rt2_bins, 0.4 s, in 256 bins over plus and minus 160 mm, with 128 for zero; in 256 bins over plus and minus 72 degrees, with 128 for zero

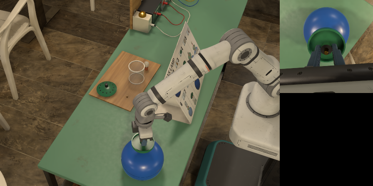R 485 442 209, 1 0 -100, -51 86 0, 25. Base. Camera 227 1174 1414, 23 -60 -76, -93 -37 1

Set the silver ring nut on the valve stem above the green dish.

0 128 128 127 128 128 128 216 128 128 128
